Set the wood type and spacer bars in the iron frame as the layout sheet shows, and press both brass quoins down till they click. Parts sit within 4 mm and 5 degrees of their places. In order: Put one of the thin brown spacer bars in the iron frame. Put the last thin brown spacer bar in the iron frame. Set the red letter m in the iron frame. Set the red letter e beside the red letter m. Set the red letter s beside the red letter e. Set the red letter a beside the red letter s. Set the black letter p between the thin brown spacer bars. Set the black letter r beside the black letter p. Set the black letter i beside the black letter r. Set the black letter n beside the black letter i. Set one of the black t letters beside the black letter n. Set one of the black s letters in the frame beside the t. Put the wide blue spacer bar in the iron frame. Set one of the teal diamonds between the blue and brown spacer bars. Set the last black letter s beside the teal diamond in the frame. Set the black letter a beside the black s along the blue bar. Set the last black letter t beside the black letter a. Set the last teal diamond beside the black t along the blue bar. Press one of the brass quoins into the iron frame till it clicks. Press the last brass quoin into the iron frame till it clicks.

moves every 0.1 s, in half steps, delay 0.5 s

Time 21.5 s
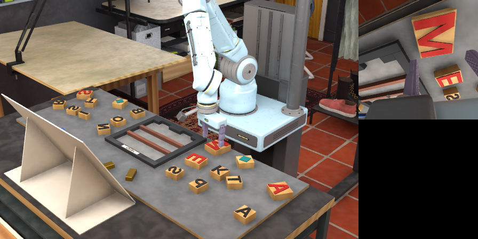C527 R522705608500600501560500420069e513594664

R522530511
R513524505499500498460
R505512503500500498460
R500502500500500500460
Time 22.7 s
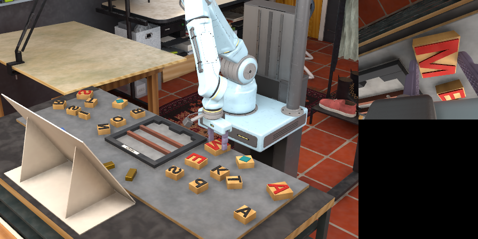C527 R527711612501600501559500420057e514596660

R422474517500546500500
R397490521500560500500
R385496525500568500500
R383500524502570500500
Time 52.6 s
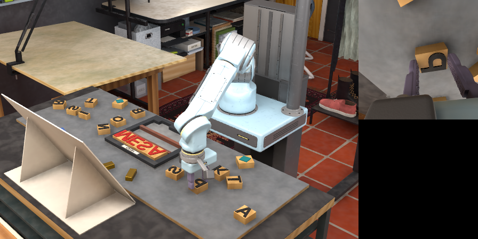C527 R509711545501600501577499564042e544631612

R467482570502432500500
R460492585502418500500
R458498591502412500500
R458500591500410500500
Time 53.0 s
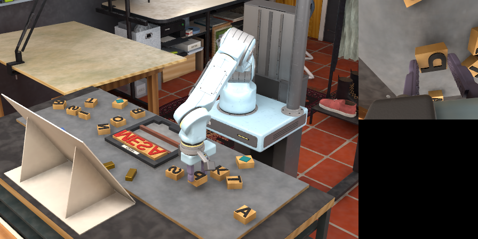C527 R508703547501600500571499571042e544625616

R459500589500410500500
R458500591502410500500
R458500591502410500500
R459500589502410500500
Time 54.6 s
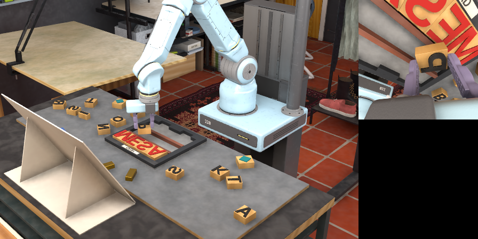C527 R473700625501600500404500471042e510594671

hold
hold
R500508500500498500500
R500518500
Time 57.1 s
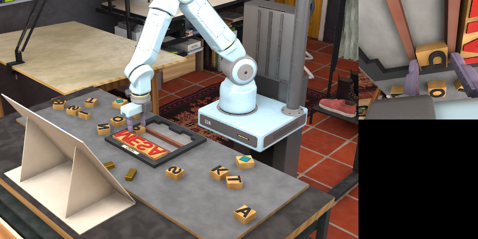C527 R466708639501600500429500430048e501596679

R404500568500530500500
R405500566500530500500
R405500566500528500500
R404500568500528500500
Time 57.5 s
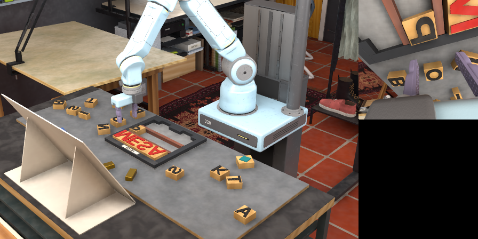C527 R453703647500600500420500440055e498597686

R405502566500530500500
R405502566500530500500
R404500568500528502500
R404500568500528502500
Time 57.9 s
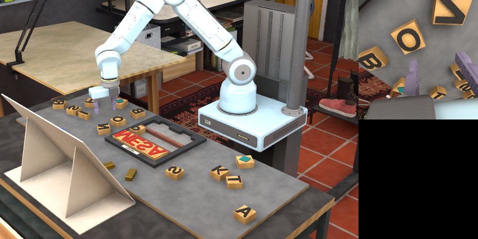C527 R432703662501600499409501459055e489604692

R407502565502528500500
R412504560502528500500
R429506547500522500500
R453510534500514502500
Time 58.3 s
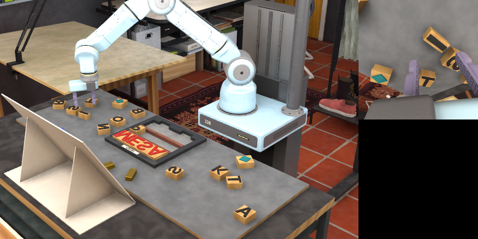C527 R411703677501600499402501481055e478615697

R473510518500508502500
R490504506
hold
R500500500
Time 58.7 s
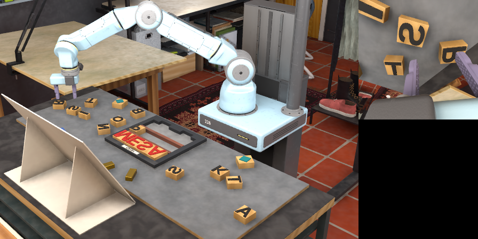C527 R391703690501600499400501501055e467631700

hold
R499508496
R496520489
R495528486
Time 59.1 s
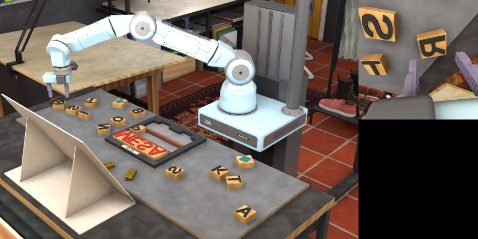C527 R386705693500600499400501507055e465635701

R496530491
R497520497500500500460
R498510500500500500460
R498502500500500500460
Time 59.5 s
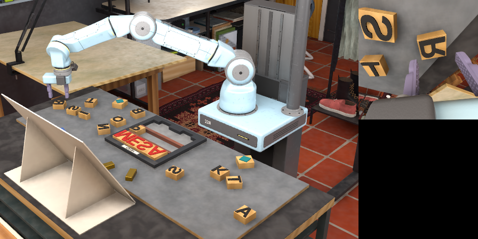C527 R386707692500600499400500506055e465636700

R500500500500500500460
R500500500500500500490
R500500500500500500490
R500490500500500500490
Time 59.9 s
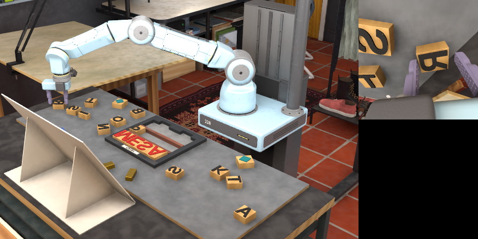C527 R385711691500600499400501506044e463639700

R500474500
R507458496500506500500
R518452484500516500500
R539458466500530500500
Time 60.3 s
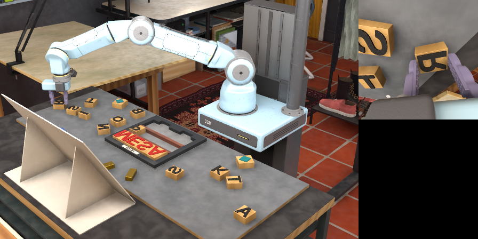C527 R385711691500600499400501506042e463640699

R562476447500548500500
R575490435500562500500
R585496425500572500500
R592498423502574500500
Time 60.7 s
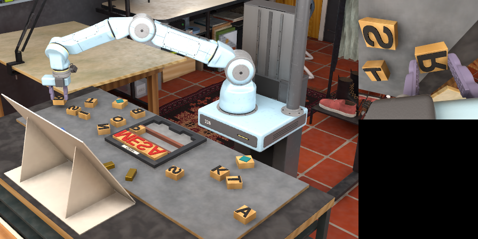C527 R386705690500600499401501510042e465637699

R595498419502578500500
R597500418500580500500
R598500416500582500500
R598500416500582500500
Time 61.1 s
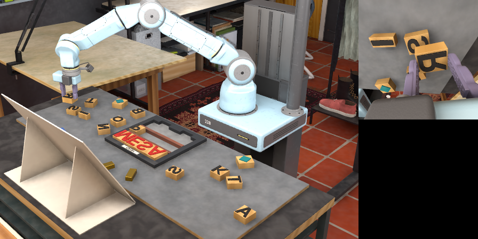C527 R400700678500600499412500548042e474621693

R598500416500580498500
R600500416499582498500
R598498416500580500500
R596500416500580500500
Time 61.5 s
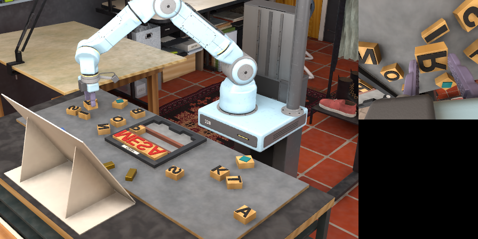C527 R421701661499600500455500589042e487608679

R593502417499578498500
R585504427499572498500
R561512449500550500500
R536516469500530500500
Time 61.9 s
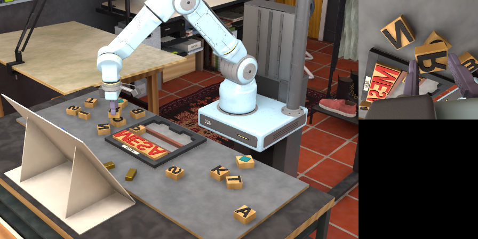C527 R446700641500600500522500597042e507599661

R515510487
hold
R500500500500500500500
hold
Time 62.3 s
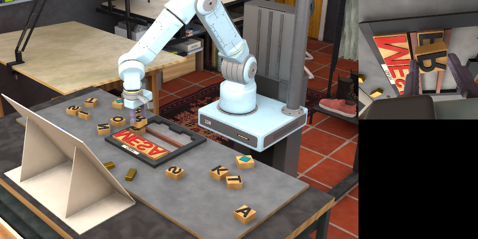C527 R464702625500600500567500574042e520598651

R500502500
R500508500
R500514500499500498500
R500516500
R500516500
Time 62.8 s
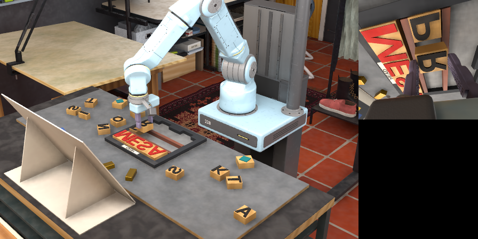C527 R466703624500600500571500570042e521598649

R500518500
R500518502
R497516503
R497512503
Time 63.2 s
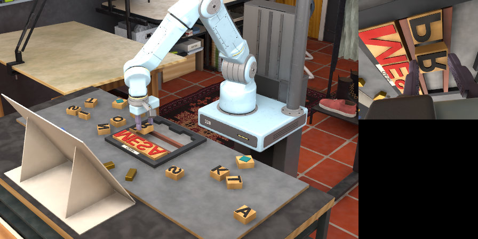C527 R466705624502600500571499570042e520600649

R498510501
hold
R498504500
hold
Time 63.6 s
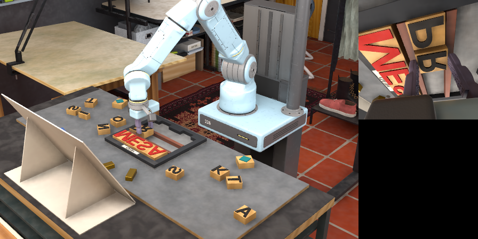C527 R465709624501600500571499570042e518601647

hold
R500502502500500502510
R500502502500500502505
hold
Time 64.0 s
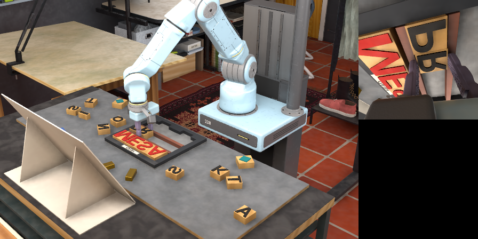C527 R465710624502600500572499570042e518602647

hold
R500496498
R499484498
R494472501500502500500
R478466515500512500500
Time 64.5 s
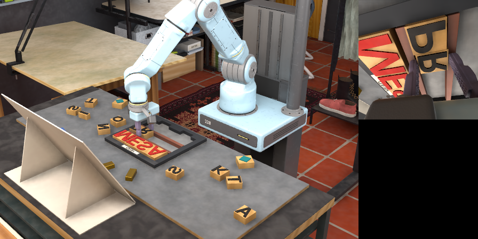C527 R465711624501600500572500570050e518602647

R457470533500526500507
R430482552500544500500
R411492565500558500500
R400498575500564500500
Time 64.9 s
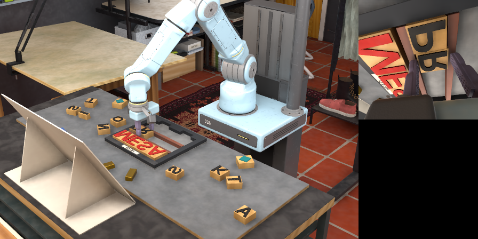C527 R465709624501600500572500570048e519601648

R402500576500564500500
R402502576500562500500
R400502575502564500500
R400500575502564500500
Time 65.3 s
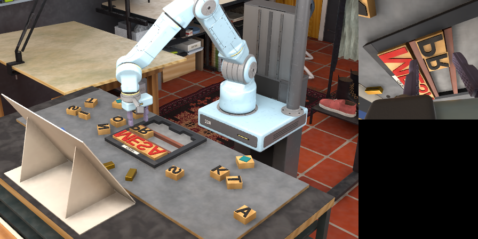C527 R453703633501600499587500549055e513602650

R401500573500562500500
R405502572500560502500
R415506564500556502500
R438510547500540500500
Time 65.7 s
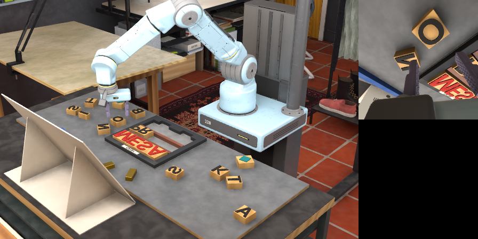C527 R431703649501600500600499503055e499611652

R460512530500524500500
R483506512501512502500
hold
hold
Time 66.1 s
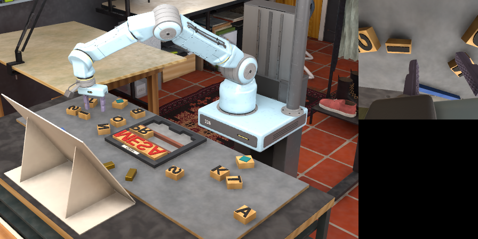C527 R410703665501600500590499457055e483625657

hold
R501514502
R505528503
R506532501
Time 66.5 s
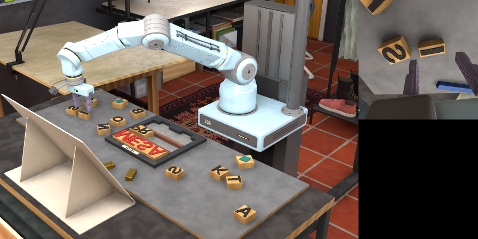C527 R403705670501600500581499442055e479629659

R504524499498500500460
R502514500498500500460
R500506502500500500460
R500500500500500500460
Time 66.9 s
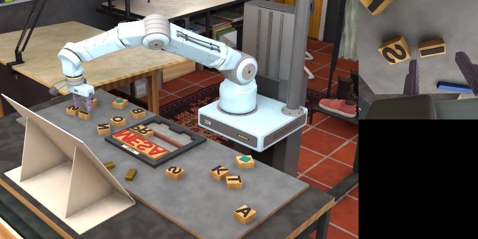C527 R403707671501600500582500442055e479630659

R500502500500500500490
R500500500500500500490
R500498500502500500490
R500484500
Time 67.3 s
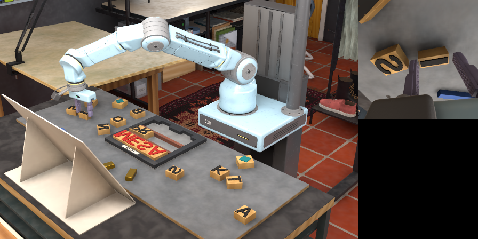C527 R404711671501600499582499442043e478631658

R502468499500498500500
R510456492500494500500
R523454481500486500500
R550466460500470500500
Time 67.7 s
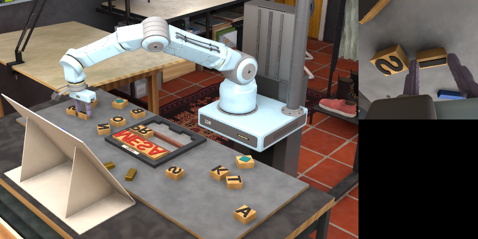C527 R404711671501600499582499442042e478631658

R575480442500456500500
R589492428500448500500
R593498425500444498500
R596500424500442498500
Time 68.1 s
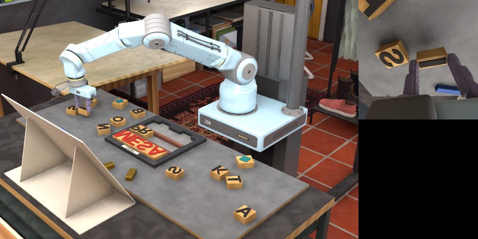C527 R405704670501600500584499445042e482625658

R598500422500442498500
R596500424500444498500
R596500424500444500500
R596500424500444500500
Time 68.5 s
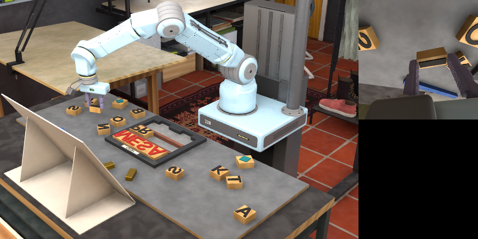C527 R419700658500600500596500471042e493615654

R598500424500442498500
R591502427500446498500
R583504433498450500500
R563510451498464500500
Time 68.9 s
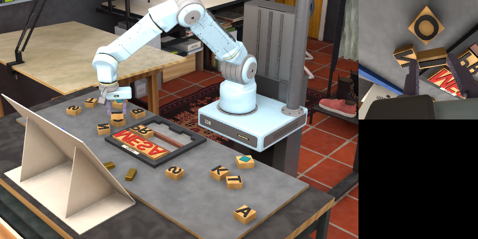C527 R443701640500600500598499520042e512603649

R537514472500480498500
R515512487500490498500
R503504497
hold
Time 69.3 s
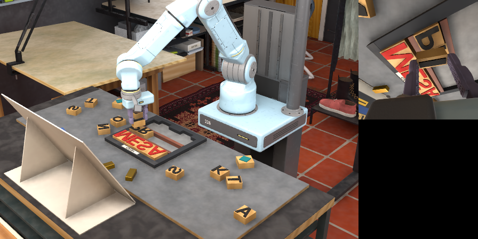C527 R464701624500600500581499559042e523598648

hold
R500506500
R502512500500498500500
R502516500
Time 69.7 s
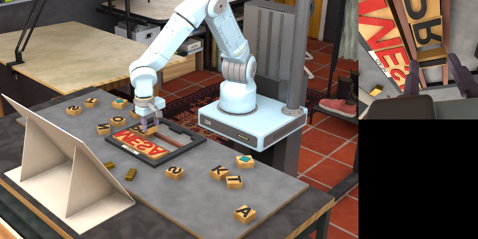C527 R471703618501600500572499570042e525598647

R500516500
R498516500
R500516500
R498516501
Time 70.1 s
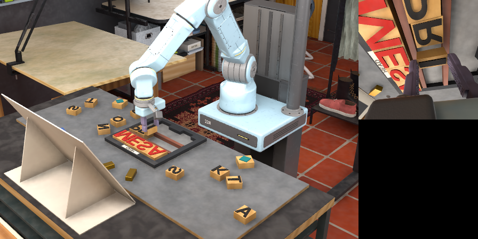C527 R471704618501600500572499570042e525599647

R495514503
R497510503
R500506502
hold
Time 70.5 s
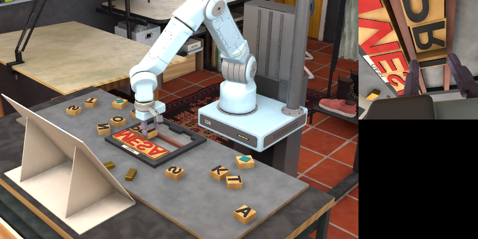C527 R471708618501600500571499570042e523601645

hold
hold
R500502500500500500510
R500502500500500500505
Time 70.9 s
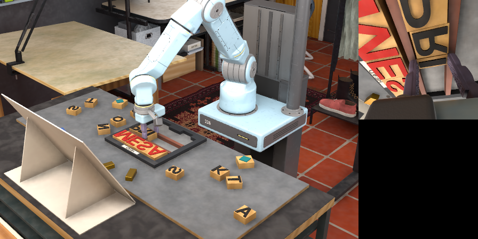C527 R471710619501600500571499570042e522602644

hold
hold
R500492500
R498480500
R487470503500504500500
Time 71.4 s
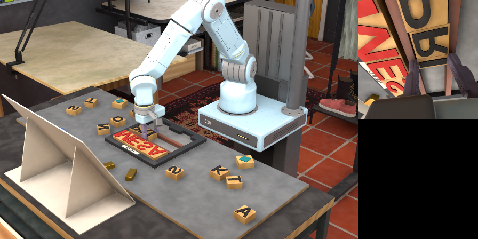C527 R471711619501600500571499570052e522602644

R469466511500512500500
R442474521500522500507
R413486531500530500500
R392496539500538500500
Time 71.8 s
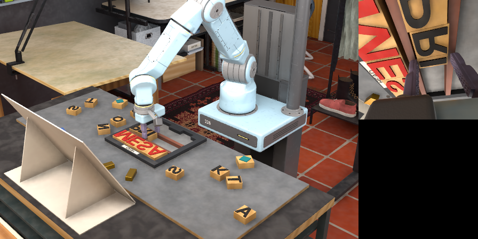C527 R471709619501600500571499570048e522601645

R388500542500540500500
R390502540500540502500
R394504539500538502500
R412506533500530500500
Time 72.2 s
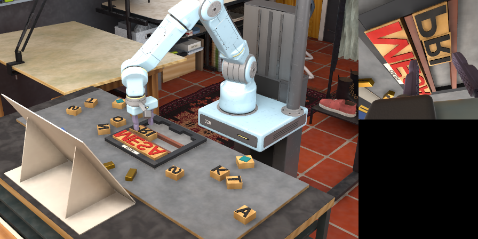C527 R461703622501600500579499561054e521601647

R442510521500520500500
R469510511500512502500
R489504504
hold
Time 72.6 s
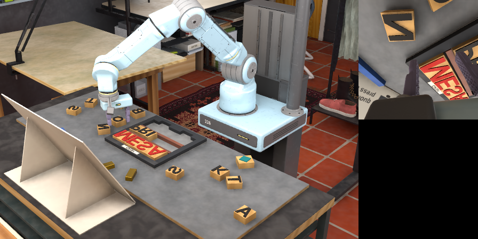C527 R434703632501600500595499532055e503612646

hold
hold
R498514508
R498526516
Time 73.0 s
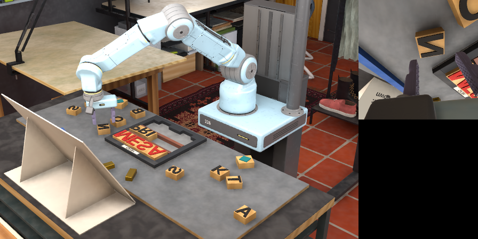C527 R426705635501600500598499522055e497617647

R500532516
R504528509500500500460
R501516502500500500460
R500504500500500500460
R500500500500500500460
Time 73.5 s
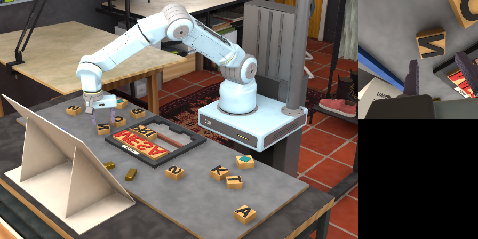C527 R425707636500600499598500522055e496618647

R500500500500500500490
R500500500500500500490
R500498500500500500490
R500484500
